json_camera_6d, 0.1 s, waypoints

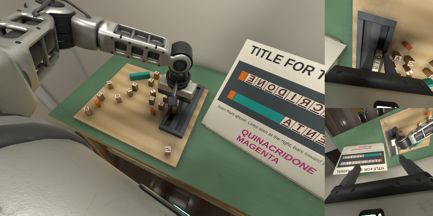R 166 -180 176, 0 60 80, -85 -42 31, 110. L 46 -4 557, 0 60 80, -90 -35 26, 28. Base. Head 32 53. Camera 496, 0 -60 -80
{"right": {"position": [0.166, -0.180, 0.176], "rotation": [-0.523, 0.684, -0.509, -0.853, -0.420, 0.312], "gripper": 0.110}, "left": {"position": [0.046, -0.004, 0.557], "rotation": [-0.439, 0.721, -0.536, -0.898, -0.350, 0.265], "gripper": 0.028}, "base": [0.000, 0.000, 0.000], "head": [0.550, 0.932]}

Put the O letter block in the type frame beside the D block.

{"right": {"position": [0.165, -0.181, 0.176], "rotation": [-0.523, 0.684, -0.509, -0.853, -0.420, 0.312], "gripper": 0.110}, "left": {"position": [0.045, -0.011, 0.548], "rotation": [-0.427, 0.726, -0.539, -0.904, -0.340, 0.259], "gripper": 0.028}, "base": [0.000, 0.000, 0.000], "head": [0.545, 0.916]}
